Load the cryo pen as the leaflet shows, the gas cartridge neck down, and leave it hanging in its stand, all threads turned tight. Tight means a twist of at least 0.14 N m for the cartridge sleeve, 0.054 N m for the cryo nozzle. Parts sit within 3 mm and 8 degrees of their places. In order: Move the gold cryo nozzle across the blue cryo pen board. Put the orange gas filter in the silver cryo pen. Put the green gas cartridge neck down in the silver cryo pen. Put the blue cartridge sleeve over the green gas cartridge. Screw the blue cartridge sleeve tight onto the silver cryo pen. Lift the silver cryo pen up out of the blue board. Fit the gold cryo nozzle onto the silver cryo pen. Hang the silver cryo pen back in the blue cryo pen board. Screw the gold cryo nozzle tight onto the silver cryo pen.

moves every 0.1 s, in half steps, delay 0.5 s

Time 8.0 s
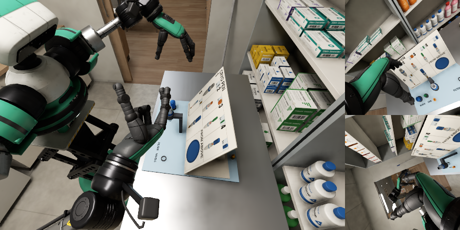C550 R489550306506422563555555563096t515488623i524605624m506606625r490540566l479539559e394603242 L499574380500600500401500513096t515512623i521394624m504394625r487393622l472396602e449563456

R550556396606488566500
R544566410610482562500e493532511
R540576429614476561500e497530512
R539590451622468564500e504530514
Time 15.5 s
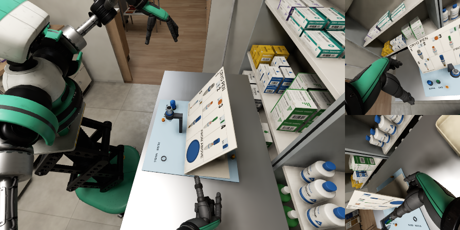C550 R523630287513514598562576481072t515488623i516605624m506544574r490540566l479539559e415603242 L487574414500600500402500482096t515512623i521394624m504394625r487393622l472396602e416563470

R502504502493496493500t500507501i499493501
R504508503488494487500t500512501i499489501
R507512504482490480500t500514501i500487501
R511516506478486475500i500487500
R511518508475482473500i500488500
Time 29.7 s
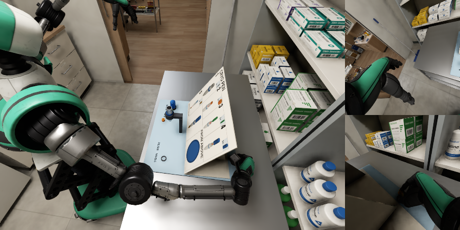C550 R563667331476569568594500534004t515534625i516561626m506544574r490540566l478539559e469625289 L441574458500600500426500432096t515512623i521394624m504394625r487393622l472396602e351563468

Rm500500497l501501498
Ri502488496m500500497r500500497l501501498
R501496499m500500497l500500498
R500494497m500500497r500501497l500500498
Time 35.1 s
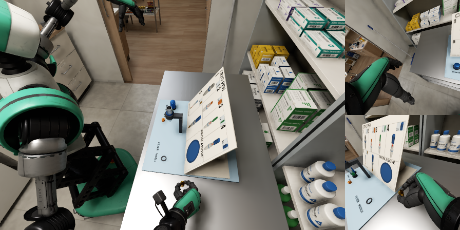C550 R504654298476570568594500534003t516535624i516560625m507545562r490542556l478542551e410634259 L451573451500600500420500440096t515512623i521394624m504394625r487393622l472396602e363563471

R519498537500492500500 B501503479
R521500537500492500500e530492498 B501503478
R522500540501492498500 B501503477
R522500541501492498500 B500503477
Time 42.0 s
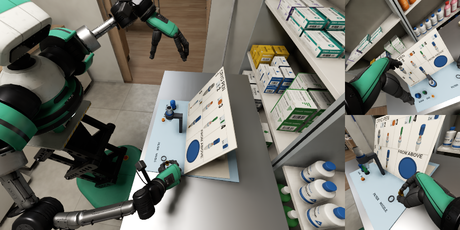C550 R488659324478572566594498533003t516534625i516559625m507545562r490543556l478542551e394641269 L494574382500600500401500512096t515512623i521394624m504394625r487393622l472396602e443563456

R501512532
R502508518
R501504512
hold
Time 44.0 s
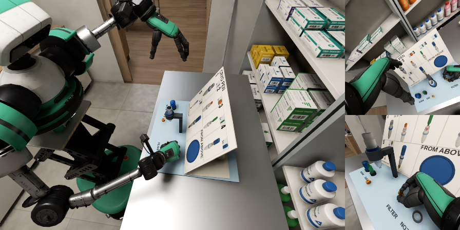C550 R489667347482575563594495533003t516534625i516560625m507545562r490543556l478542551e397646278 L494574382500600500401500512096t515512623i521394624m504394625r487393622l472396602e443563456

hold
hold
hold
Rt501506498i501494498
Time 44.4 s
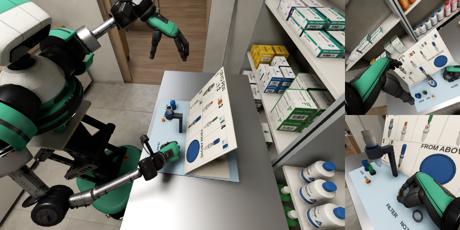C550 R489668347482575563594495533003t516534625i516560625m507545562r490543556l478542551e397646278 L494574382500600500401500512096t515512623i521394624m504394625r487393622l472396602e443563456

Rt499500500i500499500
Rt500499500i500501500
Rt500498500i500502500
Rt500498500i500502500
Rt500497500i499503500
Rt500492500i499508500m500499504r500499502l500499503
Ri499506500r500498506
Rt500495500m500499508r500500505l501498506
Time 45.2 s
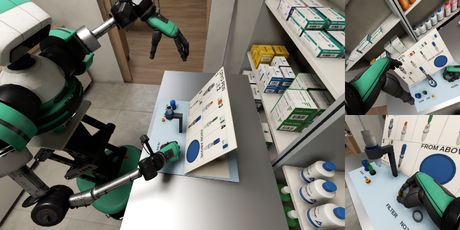C550 R489668347482575563594495533006t515533625i516561626m507545562r490543556l478542551e397646278 L494574382500600500401500512096t515512623i521394624m504394625r487393622l472396602e443563456

Rt499497500i500501500m500499507r500499503l500499503
Rr500500502l500500503
Rm500499503r500500502l500500502
Rm499500502r500500502
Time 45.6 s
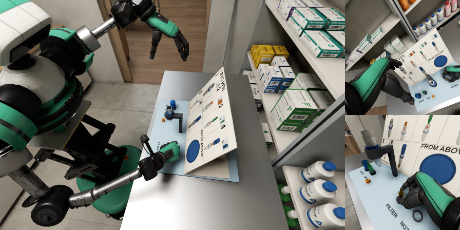C550 R489668347482575563594495533013t515528625i515567626m507544564r490542557l478541552e397646278 L494574382500600500401500512096t515512623i521394624m504394625r487393622l472396602e443563456

Rr500500502
Rm500501502r500500502l501500501
Rr500500502
hold
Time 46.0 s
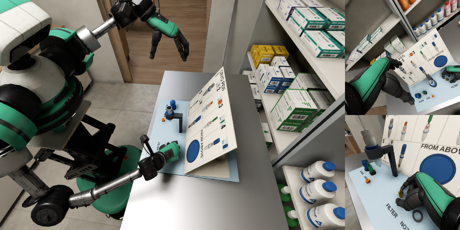C550 R489668347482575563594495533016t515525625i515569626m507543572r490541563l478540557e397646278 L494574382500600500401500512096t515512623i521394624m504394625r487393622l472396602e443563456

R500498498r500499501l500499501
R502496496
R503488492
R503482486
R502472482t500501500
R498464482
R492452483
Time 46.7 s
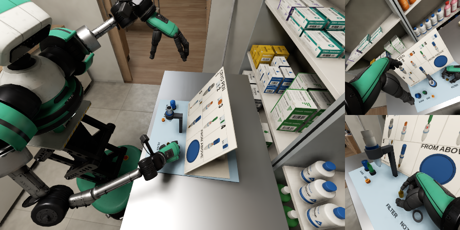C550 R489668347482575563594495533017t515524625i515569626m507544574r490541566l479539559e397646278 L494574382500600500401500512096t515512623i521394624m504394625r487393622l472396602e443563456

R484444486
R481440488
R479442492
R481452494
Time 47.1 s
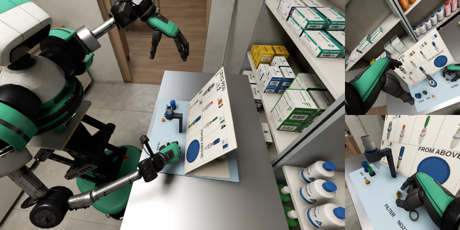C550 R489664344482575563594495533017t515524625i515569626m507544574r490540566l478539559e397645276 L494574382500600500401500512096t515512623i521394624m504394625r487393622l472396602e443563456

R487466495
R494482499
R498492500
hold
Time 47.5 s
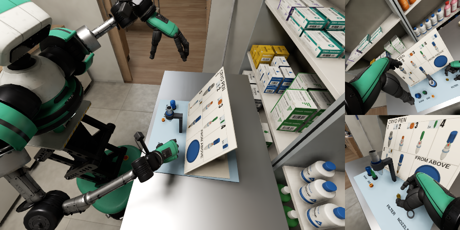C550 R486652341482576563594495533017t515525625i515569626m507544574r490540566l478539559e396642272 L494574381500600500401500512096t515512623i521394624m504394625r487393622l472396602e443563456

hold
hold
Li501500500r500508501l500501501
Li502500500m501500500r500538496l502520507
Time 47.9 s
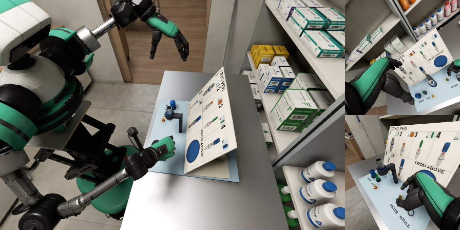C550 R484646340482576563594495533017t515525625i515569626m507544574r490540566l478539559e396641270 L494574381500600500401500512096t515512623i521394624m504394625r487393622l472396602e443563456

Lm502500500r502563471l505552499
Li502500500r502555450l507563472
Lr502529451l505543453
Lr501506471l502516460
Ll500500483
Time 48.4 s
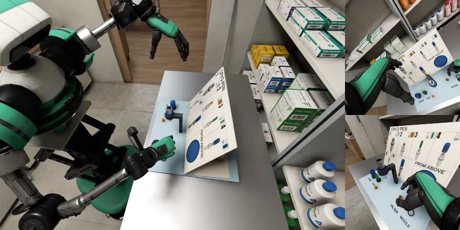C550 R484646340482576563594495533017t515525625i515569626m507544574r490540566l478539559e396641270 L494574382500600500401500512096t515512623i522395624m504394625r487405623l472400605e443563456

Lr501499497l501500497
Rt500499500i500502500 Ll501500498
Rt500491502i500511502m499501509
Rt500478502i503523502m498514535 Lr500500499
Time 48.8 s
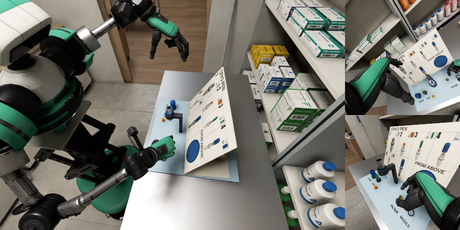C550 R484646340482576563594495533017t515525625i515569626m507544574r490540566l478539559e396641270 L494574382500600500401500512096t515512623i524395624m506394625r489460570l478462566e443563456

Rt500470499i506530499m497540547 Ll500500499
Rt500472497i506524497m499558539
Ri506515497m502543519 Ll500499499
Rm502525502
Rm502512499
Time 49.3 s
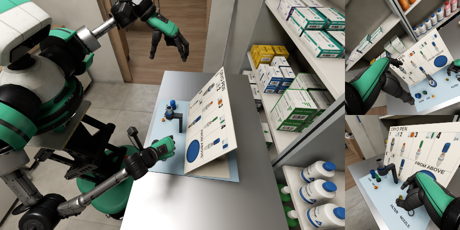C550 R484646340482576563594495533025t515520626i515576627m506543580r490540566l478539559e396641270 L494574382500600500401500512096t515512623i524395624m506394625r491460567l479462561e443563456

hold
hold
hold
hold
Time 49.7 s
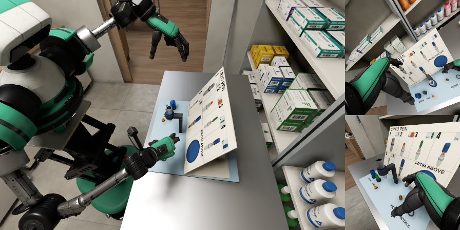C550 R484646340482576563594495533096t515489623i522605625m505597626r490540566l478539559e396641270 L494574382500600500401500512096t515512623i524395624m506394625r490460566l479461560e443563456

hold
hold
hold
R493502511494504501500t500506501i500498500m500498500 L501506506t500498500i500504501m500502500
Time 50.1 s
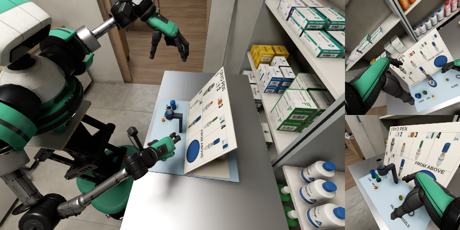C550 R484646340482576563594495533096t515488623i523604625m507606625r490540566l478539559e396641270 L494574382500600500401500512096t515512623i524395624m506394625r490460566l479461560e443563456

R488504521490508503500t500511501i500493500m500492500 L499516514500502500500t500493501i500510501m500507500
R480506538485514506500t500515501i500489500m500487500 L501528526500506500500t500489501i500514501m500512500
R471510553477522508500t500513500m500487500 L502538534500508500500t500485501i500512500m500512500
R461514572469530511500t500512500i500491499m500487500 L503552546500508500500t500487500i500511500m500512500
R455518585463538514500t500513500i500488500m500488500 L504562554500510500500t500488500i500511500m500512500
R454522597459546512500t500516500i500487500m500488500 L505572564500512500500t500487500i500511500m500512500
R461522605457552511500t500514500i500487500m500488500 L505580570500514500500t500487500i500511500m500512500
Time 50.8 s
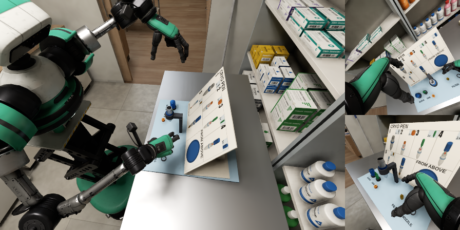C550 R481648344484579559596499528084t515498624i523596626m506599625r490540566l478539559e396641271 L495577384500600500401500514088t515506624i524405626m506400625r490460566l479461560e442566460

R477522603459554508500t500510500i500488500m500488500e584488626 L506584572498514500500t500489500i500512500m500512500
R498522595461552508500t500502500i500494500m500489500e586466628 L506584572498514500500t500491500i500505500m500511500
R517522581464548504500t500502500i500496500m500495500e573456623 L506584572500514500500t500498500i500505500m500505500
R527518568470542501500t500499500i501500500m500501500e560446610 L506584572500514500500t500498500m500504500
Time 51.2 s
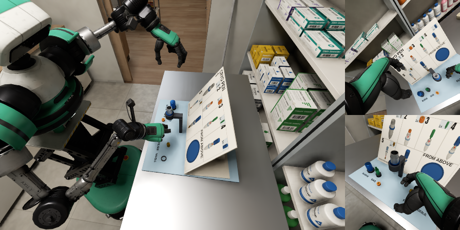C550 R473652360490591540599511500053t515514624i523582625m506584625r490540566l478539559e404644281 L496589395500600500402500521058t515490624i524419626m506416625r490460566l479461560e435574471

R537514550476534501500t500505499i500497500m500499500r500500499l501500499e549444585 L503584570500514500500t500501500i500502500m500501500
R542510536482526500500t500501500i500498500r500500501l501500500e539446566 L505580570500514500500t500492499i499504499m500504499r500500499l500500499
R535508522490516499500t500502500i500499500m500498500r500501500e525460544 L505576564500512500500t500498500i500501500m501501500r499500500
R526504513494510499500t501507499i500497499m500496499r500500498l500501499e515470527 L506566558500510500500t500495499i500503499m500503499
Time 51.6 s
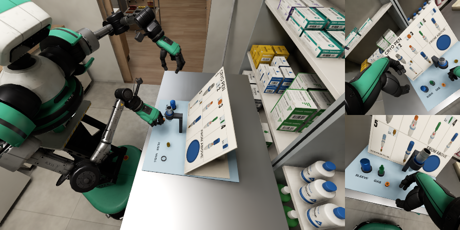C550 R472657378497599515591509459034t515523624i523572625m506570625r490540566l478539559e420639308 L497607410500600500405500531035t515478624i524428626m506429625r490460566l479461560e422582482

R513502505t500499500i500499500m500499500r500499500l500500501e509480511 L503556548500508500500t500501500i500499500m500499500r500500501
R504500502t500498500r500500501e508488501 L502544538500508500500i500499500
Rr500500501l500500501e508490495 L501532526
L502520516500502500500
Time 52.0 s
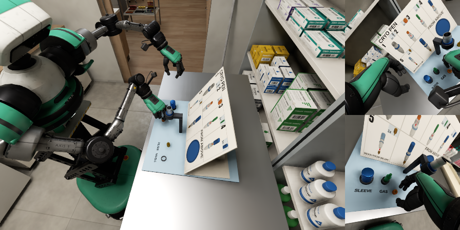C550 R480660386499600501581501441030t515525624i524570625m506570625r490540566l479539559e428628323 L498625425500600500409500540028t515475624i523432625m506431625r490460565l479461559e410586488

Rm500501500 L501510508
L500504504500502500500
hold
hold
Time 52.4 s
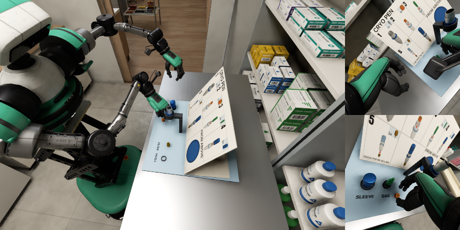C550 R482660387500600500579500439029t515525624i524569625m506569625r490540566l479539560e430625324 L499635434500600500411500545029t515475624i523431625m506431625r490460566l478461559e406587490

hold
hold
hold
R500502498e508492495
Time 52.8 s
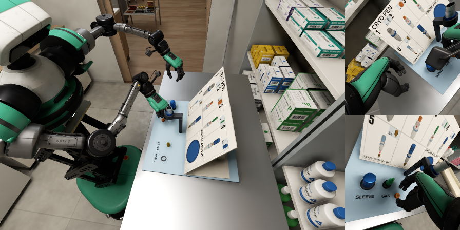C550 R482660387500600500580500439030t515524624i524569625m506569625r490540566l479539560e430625324 L499636435500600500411500546029t515475624i523431625m506431625r490460566l478461559e405587490

R500508498e509490493
R498516496e505494493
R497522494498500498500e503498492
R497526494e503500492
R500526496e501500494
R500520498e502496496
R498514500e504494498
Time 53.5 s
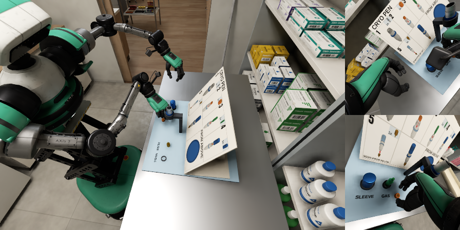C550 R482661386500600500580500439030t515524624i524569625m506570625r490540566l479539560e431624322 L499636435500600500411500546029t515475624i523431625m506431625r490460566l478461559e405587490

Re504496498
hold
hold
hold
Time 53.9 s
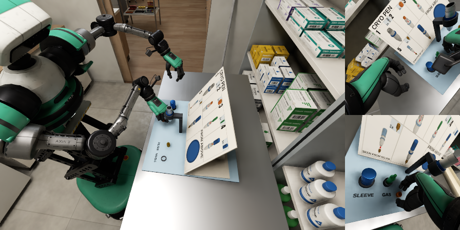C550 R482667385501600499580499439030t515524624i524569625m506570625r490540566l479539560e432623321 L499636435500600500411500546029t515475624i523431625m506431625r490460566l478461559e405587490

Rt500504500i500496500m500496500
hold
Rt500504500i500495500m500496500
Rt500504500i500495500m500495500
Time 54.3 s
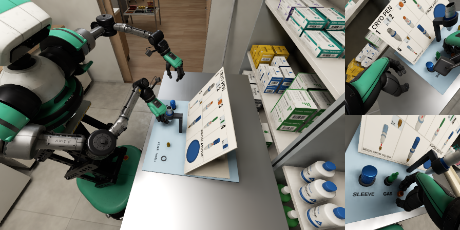C550 R482668385501600499580499439030t515524624i524569625m506570625r490540566l479539560e432623321 L499636435500600500411500546029t515475624i523431625m506431625r490460566l478461559e405587490

Ri500495500
Rt500503500i500495500m500495500
Rt500503500i500495500m500495500
Rt500504500i500495500m500495500
Rt500499500i500495500m499500500
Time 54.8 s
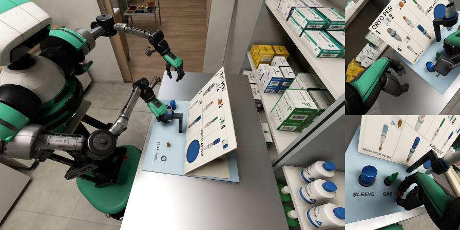C550 R482668385501600499580499439020t515529624i524564625m506565625r490540566l479539560e432623321 L499636435500600500411500546029t515475624i523431625m506431625r490460566l478461559e405587490

R500500500t500502499i500499499m500499499
Rt500507498i499498498m500497498r500500498l500500498
Rt501507498i499500499m500497499r500500497
Rt501505499m500498500l501500497
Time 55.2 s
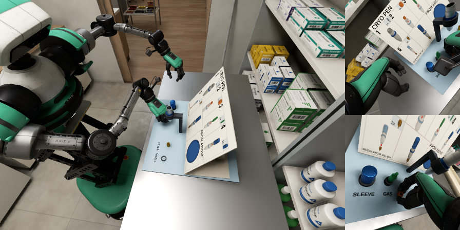C550 R482668385501600499580499439013t515531624i524558626m506560626r490540566l479539560e432623321 L499636435500600500411500546029t515475624i523431625m506431625r490460566l478461559e405587490

Ri500498500r500500497
Rm500497499l501500498
Rt500504499r500501498l500501498
Rr500501498
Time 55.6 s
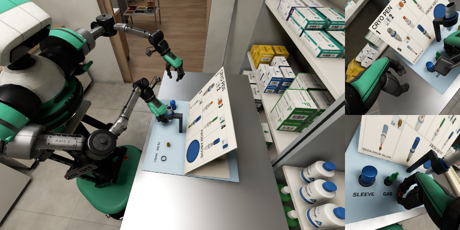C550 R482668385501600499580499439012t515532624i524558625m506559625r490540564l478539558e432623321 L499636435500600500411500546029t515475624i523431625m506431625r490460566l478461559e405587490

R500496500
R500490500e506490497 L500498500500502500500
R496478500e511480493 L500498500500504500500
R492464499500496500500e519470488
R488448499500490500500e524458479
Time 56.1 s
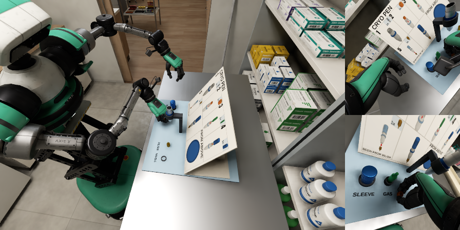C550 R482668385501600499580499439012t516532624i524558625m506559625r490541561l479540555e432623321 L499636435500600500411500546029t515475624i523431625m506431625r490460566l478461559e405587490

R482434500500484500500e527446473
R472420499502478500500e529430469
R464408498500474500500t500505499r500501499l500500499e530412463 L498500500
R462402498500468502500t500506499i499497499m500496499e526398461 L498502496
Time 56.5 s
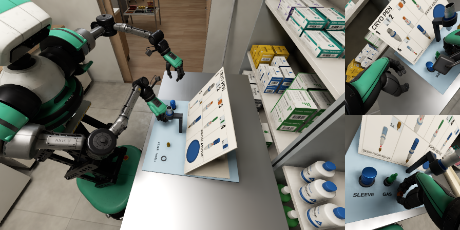C550 R481665385501600499580499440012t516532624i524558625m506559625r490541560l479540555e435619320 L499636435500600500412500548029t515475624i523431625m506431625r490460566l478461559e406587490

R463402496500460502500t500507499r500501498l500501498e517390456 L497504488500496500500
R473410491500454500500i499496499m500496498e508402447 L495504474
R486422485500448500500t500507498e499434438 L494510462
R504436481500440500500r499500499e493466430 L493514448
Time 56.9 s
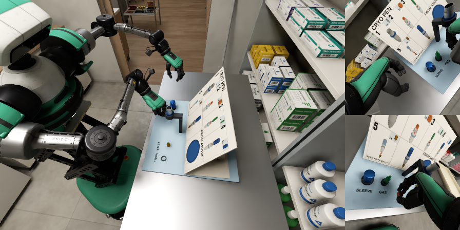C550 R477651385501600499587498450012t516532624i524558625m506559625r490541560l479540555e441605313 L499636435500600500412500548029t515475624i523431625m506431625r490460566l478461559e406587490

R522446478500434500500e486486423 L491516435
R537462474500428500500e479508420 L488520423
R551474470500424500500 L487522413
R559484468500422498500 L487524413
